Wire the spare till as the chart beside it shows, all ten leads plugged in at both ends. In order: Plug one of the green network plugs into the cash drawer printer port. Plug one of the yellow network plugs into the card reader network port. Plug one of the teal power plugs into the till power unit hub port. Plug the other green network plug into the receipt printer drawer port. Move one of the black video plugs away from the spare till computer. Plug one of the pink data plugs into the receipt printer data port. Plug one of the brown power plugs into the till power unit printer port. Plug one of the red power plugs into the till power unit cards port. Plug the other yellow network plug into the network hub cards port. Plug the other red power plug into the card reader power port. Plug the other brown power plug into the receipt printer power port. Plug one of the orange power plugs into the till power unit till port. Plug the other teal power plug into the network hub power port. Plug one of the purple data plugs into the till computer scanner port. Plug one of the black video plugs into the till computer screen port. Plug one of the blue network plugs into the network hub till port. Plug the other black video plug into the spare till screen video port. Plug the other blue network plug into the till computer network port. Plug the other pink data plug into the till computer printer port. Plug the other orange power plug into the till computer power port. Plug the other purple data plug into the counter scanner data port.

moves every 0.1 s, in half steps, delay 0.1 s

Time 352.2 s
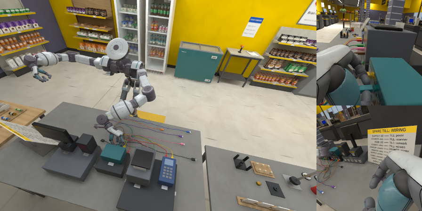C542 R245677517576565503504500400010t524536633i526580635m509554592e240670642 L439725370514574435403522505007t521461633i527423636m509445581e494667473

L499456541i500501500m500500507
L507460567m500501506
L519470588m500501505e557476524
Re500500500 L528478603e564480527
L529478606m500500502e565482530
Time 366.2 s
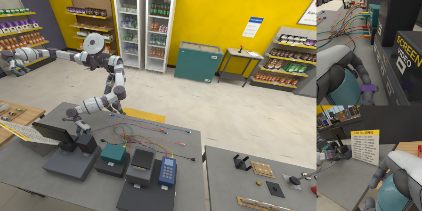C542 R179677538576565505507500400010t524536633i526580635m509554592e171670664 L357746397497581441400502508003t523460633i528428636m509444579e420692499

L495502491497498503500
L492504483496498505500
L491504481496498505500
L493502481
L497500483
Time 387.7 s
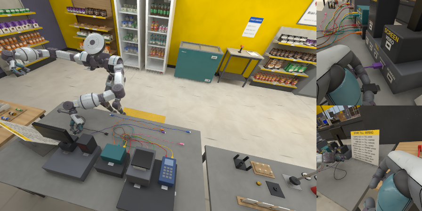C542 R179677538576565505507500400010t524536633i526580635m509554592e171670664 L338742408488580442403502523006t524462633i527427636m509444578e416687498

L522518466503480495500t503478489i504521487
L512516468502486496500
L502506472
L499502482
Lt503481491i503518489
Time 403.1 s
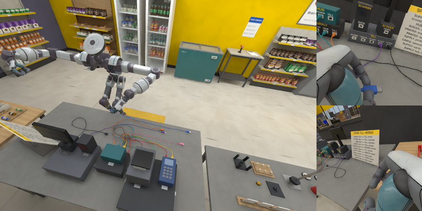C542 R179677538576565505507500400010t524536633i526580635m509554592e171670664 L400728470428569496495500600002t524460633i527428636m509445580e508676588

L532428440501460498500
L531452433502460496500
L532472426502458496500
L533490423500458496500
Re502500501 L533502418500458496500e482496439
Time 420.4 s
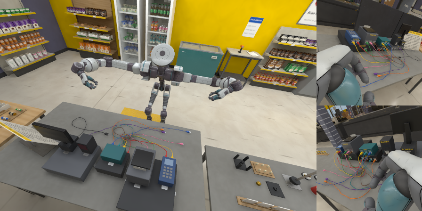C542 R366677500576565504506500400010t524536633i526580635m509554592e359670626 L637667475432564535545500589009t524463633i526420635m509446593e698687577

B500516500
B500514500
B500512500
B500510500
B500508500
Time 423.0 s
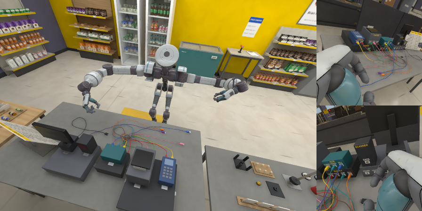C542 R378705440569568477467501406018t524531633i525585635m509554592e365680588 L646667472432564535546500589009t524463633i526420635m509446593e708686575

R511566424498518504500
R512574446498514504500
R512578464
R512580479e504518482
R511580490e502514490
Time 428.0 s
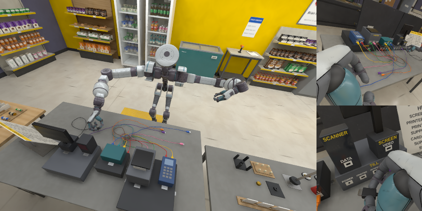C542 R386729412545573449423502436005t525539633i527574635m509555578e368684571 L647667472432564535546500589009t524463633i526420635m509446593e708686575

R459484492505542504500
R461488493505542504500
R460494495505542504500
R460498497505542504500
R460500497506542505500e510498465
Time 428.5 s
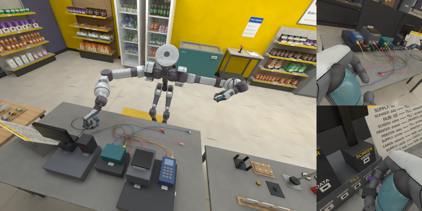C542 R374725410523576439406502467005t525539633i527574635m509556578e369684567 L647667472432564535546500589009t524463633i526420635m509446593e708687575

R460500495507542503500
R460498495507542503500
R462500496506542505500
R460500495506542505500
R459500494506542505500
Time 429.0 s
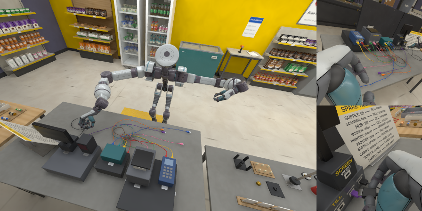C542 R362724409496579439400500506005t525539633i527574635m509556578e373685554 L647667472432564535546500589009t524463633i526420635m509446593e708686575

R460500491505540503500e525498437
R463504485505538503500e527496436
R467510476505530503500
R478520461505518503500
R485522456504508502500
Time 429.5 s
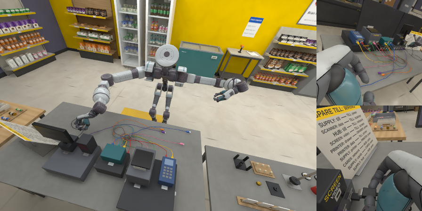C542 R352725406480580444405499532005t525539633i527574635m509556578e377684542 L647667472432564535546500589009t524463633i526420635m509446593e708687575

R492516459
R495506473
R499502488
Rt501520490i504480488
Rt501516492i504483491m500501498
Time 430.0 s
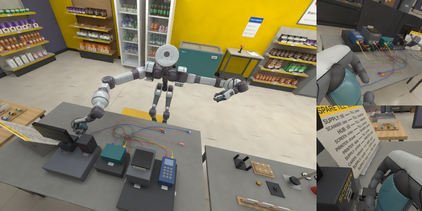C542 R351727399478581446406498534005t525539633i527574635m509556578e383686533 L647667472432564535546500589009t524463633i526420635m509446593e708687575

Rt500512494i502487493
Rt500510495i500489494m500501499
Ri498489494m500500501
hold
hold
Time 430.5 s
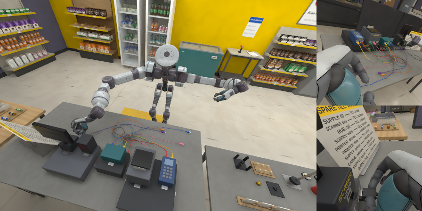C542 R351728399478581446406498534006t524539633i527574635m509557577e383686533 L647667472432564535546500589009t524463633i526420635m509446593e708687575

hold
R500502496503502495500
R502504492507504490500
R502504490508504488500
R503504488508504488500
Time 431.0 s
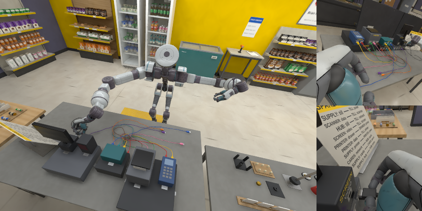C542 R351728398481583448407501536006t524538633i527574635m509556578e384686531 L647667472432564535546500589009t524463633i526420635m509446593e708687575

R500502487506504492500
R499500484e515488476
R499500484e512492483
R496498485500500500500
R498500486
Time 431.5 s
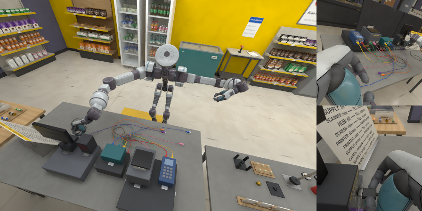C542 R351729395484586451407504538006t524538633i527574635m509556578e387684526 L647667472432564535546500589009t524463633i526420635m509446593e708687575

R499500488
R499500493
Rt502514494i502487493m500499501
Rt503516493i503485492
R499500497t503519492i503483491
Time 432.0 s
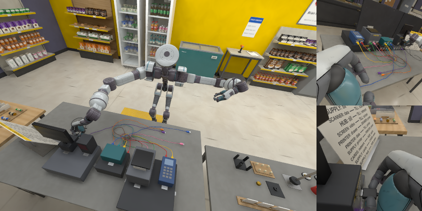C542 R350729393484586451407504538006t523538633i527574635m509556578e389685524 L647667472432564535546500589009t524463633i526420635m509446593e708687575

Rt504521490i504481489
R500500496t504524488i505478487
R499500493
R499500488
R498500486
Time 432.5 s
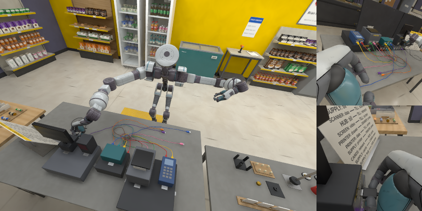C542 R350729393484586451407504538005t522539633i527574635m509555579e389685523 L647667472432564535546500589009t524463633i526420635m509446593e708687575

R498500486
R499502484
R498502481
R498504481
R498504479
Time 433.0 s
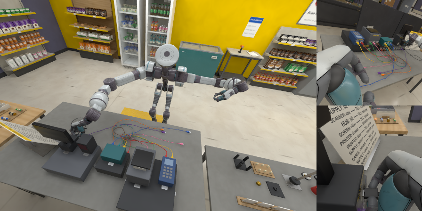C542 R350728392484586451407505538005t519540632i527574635m509555579e390685522 L647667473432564535546500589009t524463633i526420635m509446593e708687575

R497504479
R497504479
hold
R500502491
R499500497
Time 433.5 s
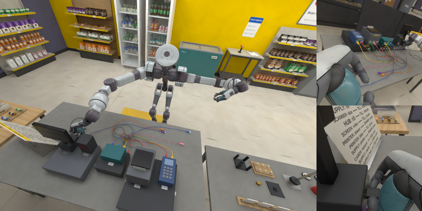C542 R350729390484586451407505538004t519540632i527574635m509555579e392685520 L647667472432564535546500589009t524463633i526420635m509446593e708687575

R499500502
R501500507
R501500507
hold
R500498504
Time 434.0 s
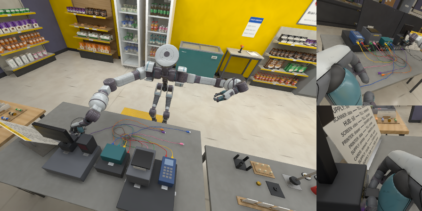C542 R350729390484586451407504537004t521540632i527574635m509555579e391685521 L647667472432564535545500589009t524463633i526420635m509446593e708687575

hold
hold
R501498503t502512495i502488494
R503498503t499500500i500499500
Rt500499500i500501500
hold
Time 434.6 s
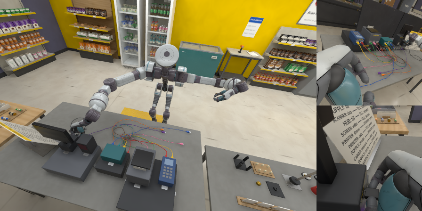C542 R350729391484586451407504538006t521538633i526575636m509555579e391685521 L646667472432564535546500589009t524463633i526420635m509446593e708687575

Rt500500499i500500499
R499498502t500499499i500500499
R501486503t500495500i499504499m500500501
R501472507t502494501i499507500m500499507
R506456520t502496501i499506500m500498509e483478523
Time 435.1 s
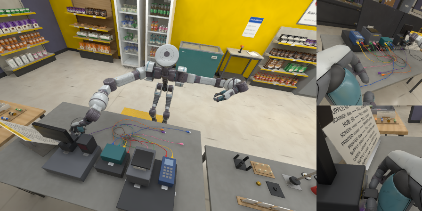C542 R351726391484586451407504538013t521533633i526580635m509555581e390684522 L647667472432564535546500589009t524463633i526420635m509446593e708687575

R509450537t502501500i499502500m500499509e473476536
R516452567m500500507e456480561
R523462590501498498500t501502500i500499500m500501505e446490585
R540470595499494497500e446492589
R562478586499490497500e455496583
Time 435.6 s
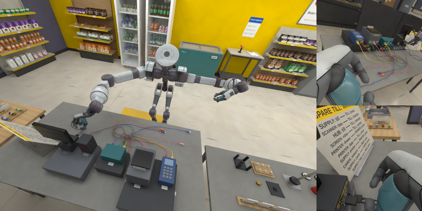C542 R355716406484585450407504537013t524534633i526582635m509554592e382680533 L647667472432564535546500589009t524463633i526420635m509446593e708686575

R590488559499484497500e471498559
R608496534499480497500m500500501e483502536
R615502518499476497500e492502518
R614504515497476497500e494502513
R615502518497476497500e497502507
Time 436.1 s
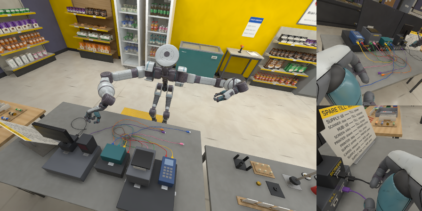C542 R379714417493584446403505522013t524535633i526582635m509554593e375680547 L647667472432564535546500589009t524463633i526420635m509446593e708687575

R615500518497476497500e498502504
R616502516497476497500
R617502514496476498500
R617502514496476498500e504504491
R616502516497476497500e506500487
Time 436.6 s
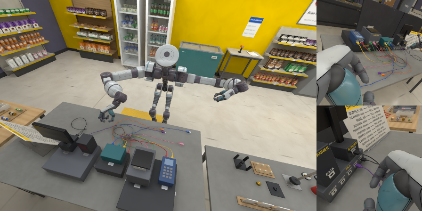C542 R409714421504582443400506502013t524535633i526582635m509554593e375681548 L647667472432564535546500589009t524463633i526420635m509446593e708687575

R616500516497476497500
R616502516496476498500
R614502515496476498500e515508472
R614502515496476498500e517502468
R614502515497476497500e518502466
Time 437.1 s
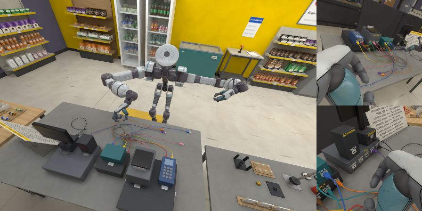C542 R438714424517580442402507482013t524535633i526582635m509554593e377683542 L647667472432564535546500589009t524463633i526420635m509446593e708687575

R614500515497476497500e522508462
R612500514496476498500e522510462
R614500515495476497500e526510459
R614502515495476497500e532508453
R612502514496476498500e533508451
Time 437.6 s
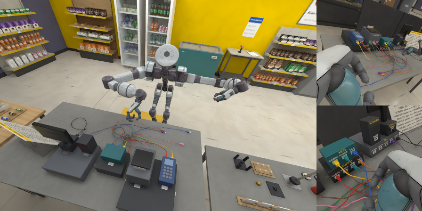C542 R468713428529577444408507462013t524535633i526582635m509554593e383685532 L647667472432564535546500589009t524463633i526420635m509446593e708686575

R612502514496476498500e536510450
R613500512496476498500e539508448
R614500515496476498500e545508446
R614500515496476498500e547510447
R614500515496478498500e549512446
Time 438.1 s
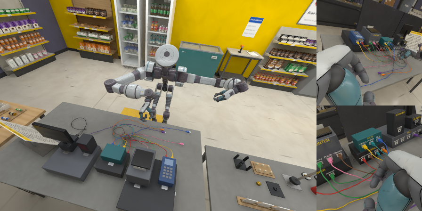C542 R497714431541576449418506444013t524535633i526582635m509554593e393686519 L647667472432564535546500589009t524463633i526420635m509446593e708687575

R613500512495478497500e554508445
R615502513495476497500e556508446
R615502513496476498500e555508448
R614500515496476498500e561508449
R612498514495476497500e564508452
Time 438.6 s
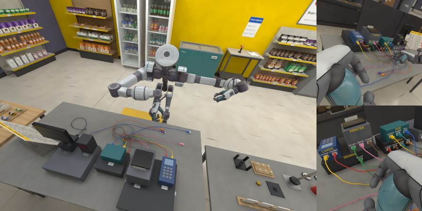C542 R527714435551573455431504428013t524535633i526582635m509554593e407689505 L647667472432564535546500589009t524463633i526420635m509446593e708687575

R612500514495476497500e567508454
R613502512496476498500e569508455
R615502513496476498500e571506456
R615502513496478498500e572506458
R612504514495478496500e574508464
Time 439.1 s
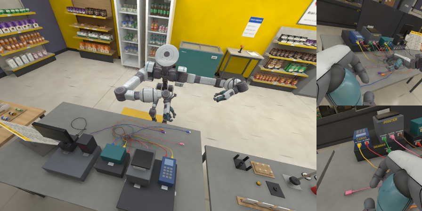C542 R559714438561571465448502414013t524535633i526582635m509554593e428690490 L647667472432564535546500589009t524463633i526420635m509446593e708687575

R609510513495478496500e570512468
R592534510496482498500e562524476
R573554505498486499500e551538486
R547572499e530548496
R526580496499496497500e518552504
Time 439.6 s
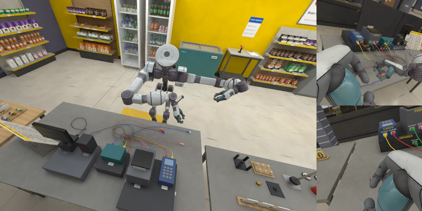C542 R581724440566570472461500408013t524535633i526582635m509554593e443697484 L647667472432564535546500589009t524463633i526420635m509446593e708686575

R513584495e509552509
R511580494e511550509
R511566496e509540509
R508552497e508530506
R503528499
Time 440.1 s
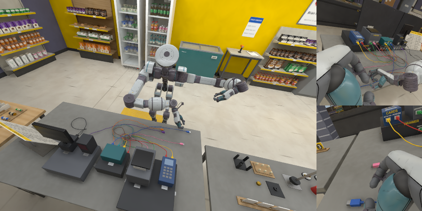C542 R584740439566570472461500408013t524535633i526582635m509554593e445706486 L647667472432564535546500589009t524463633i526420635m509446593e708687575

hold
hold
R500500500
hold
R509506495t500499500i500501500
R523512489500496500500
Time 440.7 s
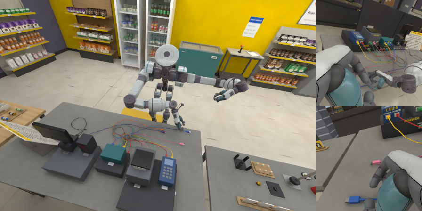C542 R584743439566569472461500408013t524535633i526582635m509554593e446709486 L647667472432564535546500589009t524463633i526420635m509446593e708687575

R540522481500492500500e530508492
R548528476500492500500e537508491
R548532478500492500500e536510493
R537534482500494500500e530514496
R526532488e522516499
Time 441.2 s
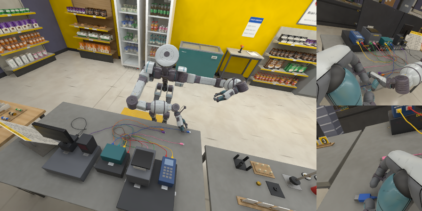C542 R595749434568570476467500406014t524534633i526583635m509554593e454711484 L647667472432564535546500589009t524463633i526420635m509446593e708687575

R514528493
R507518499
R503510499
hold
Rt500499500
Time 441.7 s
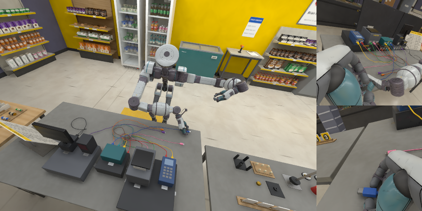C542 R597754433568570477467500405014t524534633i526583635m509554593e456713485 L646667472432564535546500589009t524463633i526420635m509446593e708686575

R500504500500498500500
Rm499500500
hold
Rt500501501i500498500
Rt500504500i501495500
R500502500
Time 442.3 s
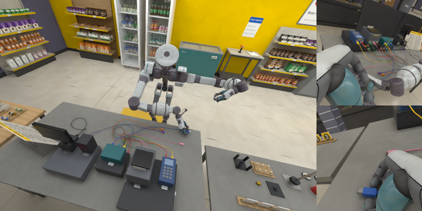C542 R597754433568570477468500405014t525534633i526582635m508554592e456713485 L647667472432564535546500589009t524463633i526420635m509446593e708686575

Rt499504500i500495500m501500500
Ri500495500
Ri500495500
Rt500502500i501495500m500500501
Rt500503500i500499500
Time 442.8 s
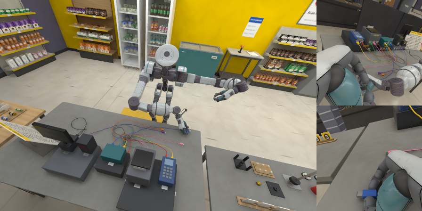C542 R597754433568570477468500405005t524538633i527574636m509554592e456713485 L647667472432564535546500589009t524463633i526420635m509446593e708686575

Rt500503499i501496498
Rt501513494i502487493m500500497
Rt502521489i504479487m500499496
Rt503524487i505477486m500500496
R500498500t502521489i504479488m500500496
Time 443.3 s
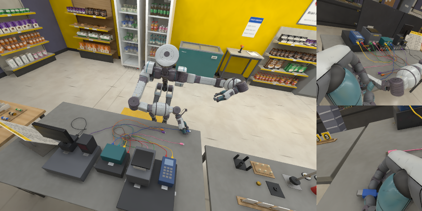C542 R597754433568570477468500405002t525540633i528572635m509554589e456713485 L647667472432564535546500589009t524463633i526420635m509446593e708686575

R500480500t502524487i504477486m500500496
R500460500m500500496e499476493
R496440498500502500500t501521489i503480488m500500496e496464489
R489430499t501517492i503484491m500500496e492458490
R474422499500504500500t500513494i502487493m500500496e477454492
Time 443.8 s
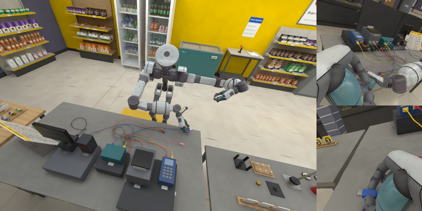C542 R597746433568570477468500405002t526540633i529572636m509554583e456709484 L647667472432564535546500589009t524463633i526420635m509446593e708686575

R458410496500506500500t500511495i499489494m500500496e465446495
R444404496500508500500m500501497e457442498
R440400497500508500500t502514494i501486493e453440502
R435402497500508500500t502516492i503484491m500502499e451440506
R434400496500508500500t502518491i503482490m500501500e452438509
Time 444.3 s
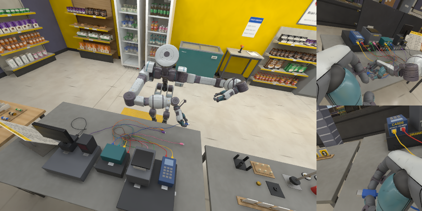C542 R585722432567569473462500407003t525540633i528572636m509555578e447697483 L647667472432564535546500589009t524463633i526420635m509446593e708687575

R428406498502510501500t502521489i502480488e448442512
R422412497501510503500t502523487i501478486e441446517
R412422499499512502500t502524487i503477485e434452525
R404434502500514500500e433458531
R394448506502516501500t503524487e425470538
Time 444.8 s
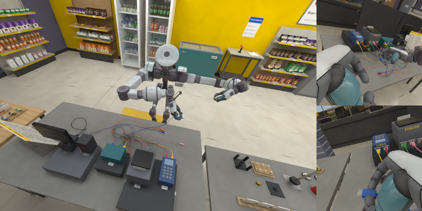C542 R565700432564569466454500411003t525540633i528572636m509556578e433683487 L647667472432564535546500589009t524463633i526420635m509446593e708687575

R389462506502514501500e422478546
R386476509500516500500e417486552
R383488510500516500500e416492558
R382494512502516501500e418496564
R381496509502516501500e421500567
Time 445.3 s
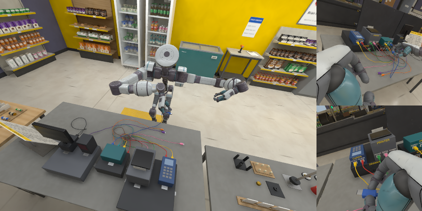C542 R536693434559569458442500419003t525540633i527572636m509556578e413678499 L647667472432564535545500589009t524463633i526420635m509446593e708687575

R383496510499518502500e424500569
R382498512499518502500t503523488i504479486e426498574
R382494512502516501500e427492581
R382496512502516501500e430494585
R383496510502518501500t502520490i503480488e435496584
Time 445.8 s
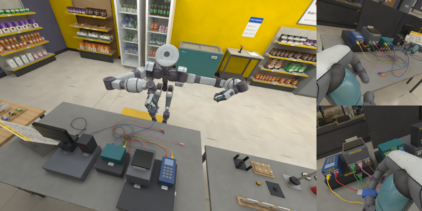C542 R506691437552569450431500428003t525541633i528572636m509556578e393677518 L647667472432564535545500589009t524463633i526420635m509446593e708687575

R383496510500518500500t502516492i502484490m500501498e440500587
R383496510500516500500t501512494i501488493e445500591
R383496510500516500500t502511495i502489494m500500499e448500593
R385494511501518503500m500499501e453498588
R383498510501518503500i502489494e459496589
